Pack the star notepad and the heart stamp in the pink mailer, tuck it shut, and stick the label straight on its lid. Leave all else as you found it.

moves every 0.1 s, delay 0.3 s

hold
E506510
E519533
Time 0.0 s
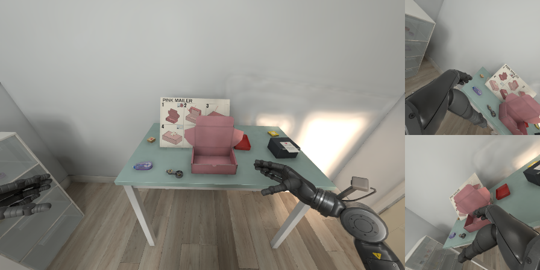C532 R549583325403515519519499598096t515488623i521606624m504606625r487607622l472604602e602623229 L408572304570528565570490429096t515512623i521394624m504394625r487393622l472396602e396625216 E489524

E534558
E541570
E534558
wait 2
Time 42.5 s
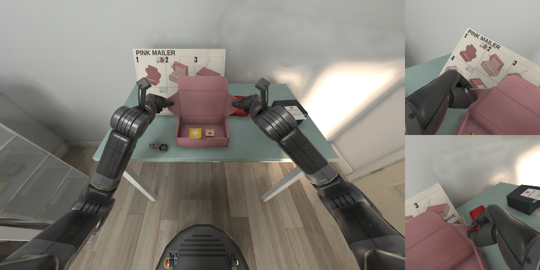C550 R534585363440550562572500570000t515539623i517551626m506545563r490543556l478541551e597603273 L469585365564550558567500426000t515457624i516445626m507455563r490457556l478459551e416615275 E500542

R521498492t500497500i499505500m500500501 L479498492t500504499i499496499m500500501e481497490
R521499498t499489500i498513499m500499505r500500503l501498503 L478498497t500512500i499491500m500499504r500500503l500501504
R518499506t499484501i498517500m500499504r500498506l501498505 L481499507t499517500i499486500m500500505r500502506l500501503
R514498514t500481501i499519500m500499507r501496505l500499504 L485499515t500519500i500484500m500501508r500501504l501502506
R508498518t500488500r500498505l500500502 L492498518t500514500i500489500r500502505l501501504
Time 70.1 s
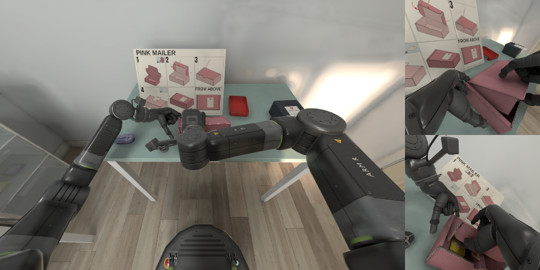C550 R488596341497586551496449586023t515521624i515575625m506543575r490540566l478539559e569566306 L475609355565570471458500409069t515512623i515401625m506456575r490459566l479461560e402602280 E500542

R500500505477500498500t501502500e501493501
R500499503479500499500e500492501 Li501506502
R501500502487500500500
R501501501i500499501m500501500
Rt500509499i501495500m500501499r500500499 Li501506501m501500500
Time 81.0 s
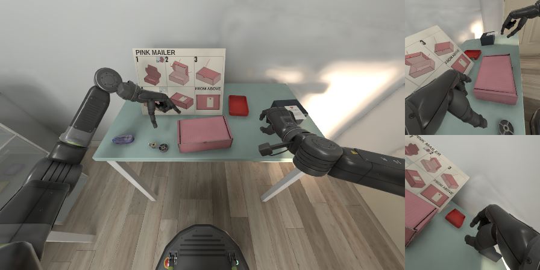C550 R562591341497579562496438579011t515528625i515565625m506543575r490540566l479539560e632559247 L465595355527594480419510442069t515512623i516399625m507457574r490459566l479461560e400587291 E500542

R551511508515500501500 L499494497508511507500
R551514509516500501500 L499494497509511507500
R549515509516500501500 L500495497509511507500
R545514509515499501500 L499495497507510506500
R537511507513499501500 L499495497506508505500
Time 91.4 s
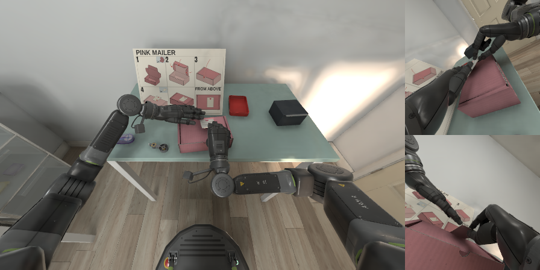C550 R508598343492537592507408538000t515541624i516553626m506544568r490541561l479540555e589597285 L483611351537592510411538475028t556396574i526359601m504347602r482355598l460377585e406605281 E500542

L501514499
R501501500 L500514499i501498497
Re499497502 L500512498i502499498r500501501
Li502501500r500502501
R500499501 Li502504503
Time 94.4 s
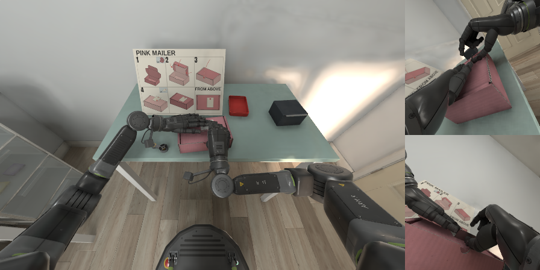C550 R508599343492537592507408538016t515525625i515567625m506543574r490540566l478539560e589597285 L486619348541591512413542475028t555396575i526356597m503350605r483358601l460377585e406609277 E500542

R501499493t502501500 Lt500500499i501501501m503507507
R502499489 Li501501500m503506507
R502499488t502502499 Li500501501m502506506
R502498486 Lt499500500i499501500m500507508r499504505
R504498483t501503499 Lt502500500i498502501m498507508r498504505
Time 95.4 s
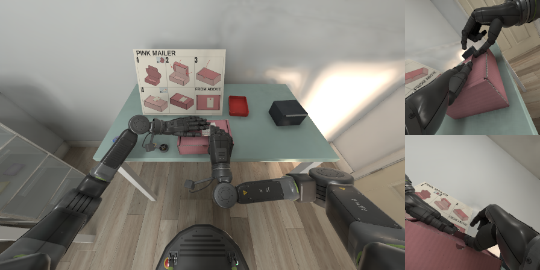C550 R509599333492537592507408538013t517527624i515567625m506543574r490540566l478539560e591600282 L487621348542590513413544477030t556396574i528355596m508345600r484354596l460377585e407610276 E500542

R500500501t499499500 Lt500501500i499501499m495509509r498505506
Lt501500500i499499496m495509509
Lt500500499i499499497m495510510
Li500498495
R500500501 Li501500500
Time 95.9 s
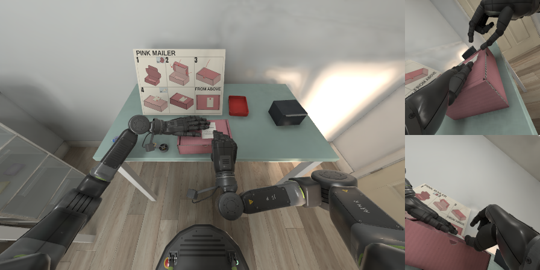C550 R511598329492537592507408538013t515527624i515567625m506543574r490540566l478539560e592600282 L487621348542590513413544477031t556396575i526356596m506346601r482354597l460377585e407610276 E500542

R499501501 Lt499500500i501502503
Lt502501500m495510511
Lt500500501i500502503m495511511r498506506
Lt503501501
Li500500501m495511511
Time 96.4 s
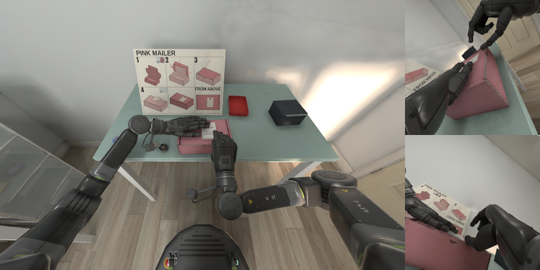C550 R511598330492537592507408538013t515527624i515567625m506543574r490540566l478539560e592600282 L487621348542590513413544477031t555396574i527355594m505346601r482354597l460377585e407610276 E500542

R502498500t500496500i500503500 L498506501t498499500i500501502m495511511r499506506
R512488496499500500500t500491500i500509500 L498496499497499504500t498499500
R524479493498499499500t500486500i500514500 L500487496497501504500i500502503m495511511r499506506
R534478499494497497500t500483500i500517500e541470490 L505490487497504503500t499499500i500501501r499505505
R538483509489494495500t500482500i500517500e551456485 L509499479498506502500m499507506r500499499
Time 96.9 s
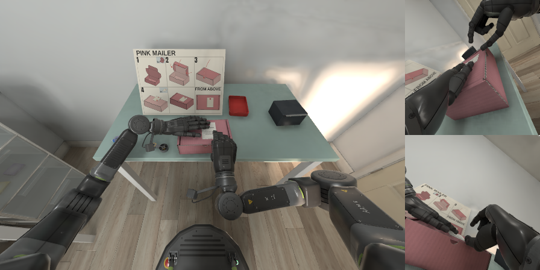C550 R511598329492537592507408538016t515525624i515569625m506543574r490540566l478539560e594599281 L487620348542590513413544477031t557397575i527356596m504347602r482355597l460377585e407610276 E500542

R540489521486492494500t500482500i500517500e554447478 L507511483499505501500i500498497m499502502r501495496
R541491527485492494500t500482499i500514500e552445471 L503519491t498499500i500497497m500501501r501495495
R543486521486492495500t500486498i500513498e547446462 L501518497t501500500m502504504r501497497
R544478508487493495500e541448453 L501510498m504505506r501503503
R536476495489494496500 L500498497498501504500i501500499m505507508r501501500l500499499
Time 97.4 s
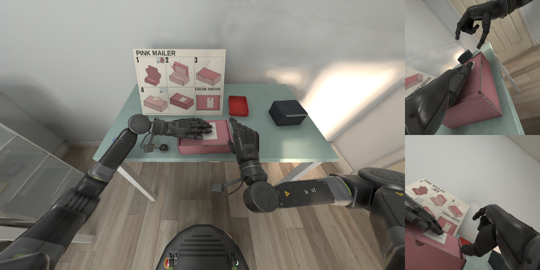C550 R529590333487553584497415553055t515499625i515596626m506544574r490540566l478539560e618577271 L489619341542590509411543482027t555396574i526358599m497349605r481356599l460377585e406611275 E500542

R520484494t500498500 L500488496i501500500m506507508r501504504
L500489497i500501500m506505506r501500498l500501500
R500499500 L499494499t499500500i500501501m506504504r501500499l500500499
Lm506501500r500496495l500501500
Lm505500499
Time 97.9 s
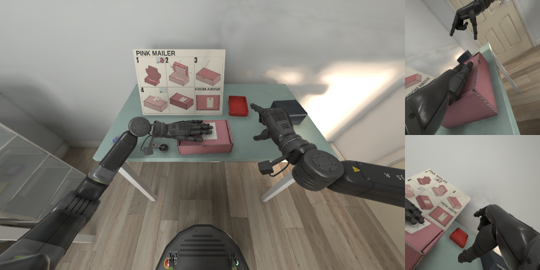C550 R545583335483568572487426566071t515487623i515603625m506544574r490540566l478539560e630561254 L489618340541591509411542482028t556396574i527355596m501351607r483359602l460376584e405610276 E500542

Lm502498498r499496495l500501501
Lm500497497l500500501
Lm497496496
R499499499 Lm497496496
hold
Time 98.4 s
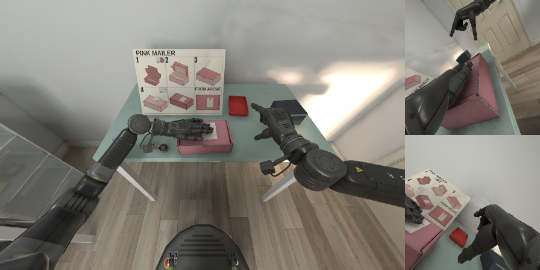C550 R546582335483567572487426566071t515487623i515603625m506544574r490540566l478539560e630561253 L489618340540591508410541482028t555396574i527357597m508351606r483358602l460377585e405609276 E500542

hold
R499499499 L500505500
L500510500
L501513500
L501514500r500499498
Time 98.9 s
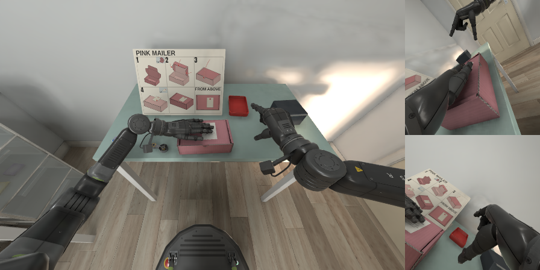C550 R546583335483567572487426566071t515488623i515603625m506544574r490540566l478539560e630561254 L489618340540591508410541483030t555396574i527357597m505346602r483358601l460377585e406609276 E500542

L501512500m499500500r500504503
L500508499r499504504l500500499
L500497498t501500500r499501500
L498488497i500502502m500502502r499504503l500501501
L494490491m500502502r499501499
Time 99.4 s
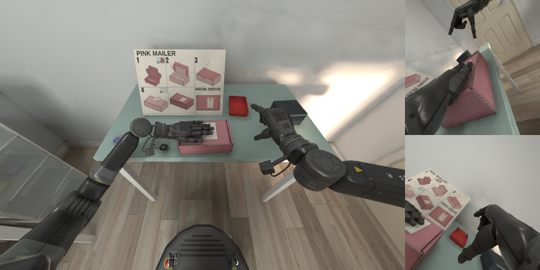C550 R546583335483567572487426566071t515488623i515603625m506544574r490540566l478539560e630561254 L490621341543590510412544483031t555396574i527355595m504345600r483354596l460376584e406611275 E500542

L490499486t499500500r500499496
L492510488i500499500r500497495
L496516495
L500513499r500499499
L500510499t499500501i500501500r500499499
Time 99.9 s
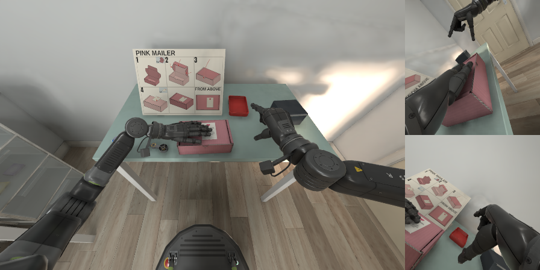C550 R545582335483567572487426566071t515488623i515603625m506544574r490540566l478539560e630561254 L487620337540591508411541483030t555396574i527356597m504346601r482355597l460377585e403610272 E500542

Li500502502m501503503
Lm501503504r501501502
Lt501501502i500502502r501503505
Li500501501
Lt502502502i500503502m501504505l500501502
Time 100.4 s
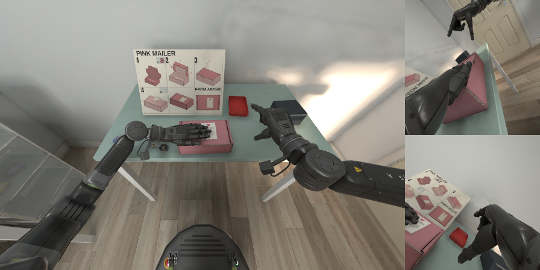C550 R546583335483567572487426566071t515488623i515603625m506544574r490540566l478539560e630561254 L487621337542590509411543483030t554395573i527355596m504345599r482353594l460376584e403611272 E500542

L499498499i500501500
L498480499t503502502i500503502r500504504
L491463498499501504500i501501499l500500499
L477454497499500505500t500500499i501498496m500501500r500500499
L464457494499500507500t499499499i500497496m500499498
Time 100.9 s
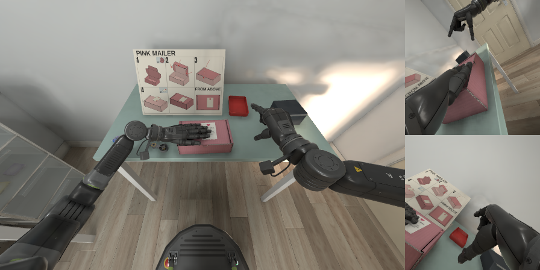C550 R545583335483567572487426566071t515488623i515603625m506544574r490540566l478539560e630561254 L486618337541591508411542482029t556397575i526358599m505347603r483356599l460377586e402610272 E500542

L456464493498500507500r500498498
L452468493498500508500l500498498
L451469493498500508500
L453470493498500508500
L458473494498500507500l499498498
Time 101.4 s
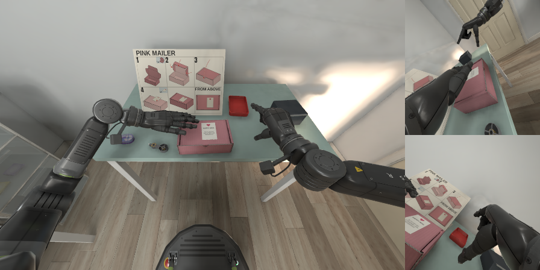C550 R546583335483567572487426566071t515488623i515603625m506544574r490540566l478539560e630561254 L468599335530595506407531481028t556396575i526359600m505347602r482355597l460378587e391598276 E500542

L469480495498501505500
L485490497
hold
hold
hold
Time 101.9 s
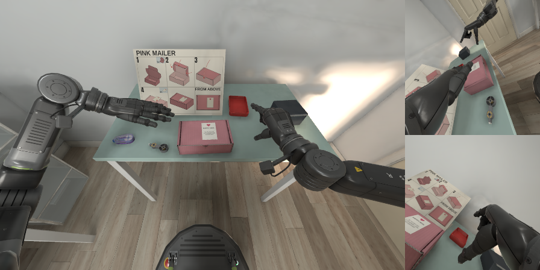C550 R546583335483567572487426566071t515488623i515603625m506544574r490540566l478539560e630561254 L450588333521598504404521482028t556396575i526359600m505347602r482355597l460377585e383587275 E500542

hold
hold
hold
hold
hold
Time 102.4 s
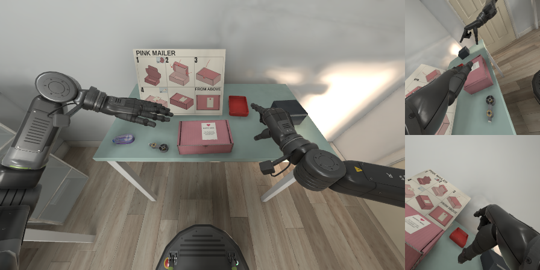C550 R546583335483567572487426566071t515488623i515603625m506544574r490540566l478539560e630561254 L450588333521598504404521482028t556396575i526359600m505347602r482355597l460377585e383587275 E500542

hold
hold
hold
hold
hold
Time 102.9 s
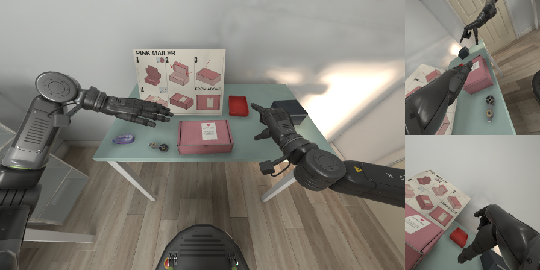C550 R546583335483567572487426566071t515488623i515603625m506544574r490540566l478539560e630561254 L450588333521598504404521482028t556396575i526359600m505347602r482355597l460377585e383587275 E500542

done
